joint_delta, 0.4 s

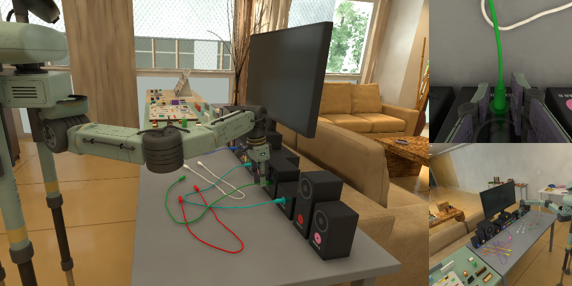R joints 46 92 -84 82 84 -87 36, 860 -49 60, 20 0 -98, 0 100 0, 24. Torso joints 589. Base. Camera 477 -856 487, 23 92 -32, 97 -23 4

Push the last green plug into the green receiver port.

R503503504504501497502501 B500500500
